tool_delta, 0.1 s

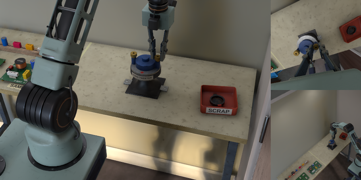R 61 784 1127, 1 100 1, 92 0 -39, 23. Base. Camera 944, -2 64 76, 100 2 0

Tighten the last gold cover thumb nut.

R498500499500499558490 B500500500
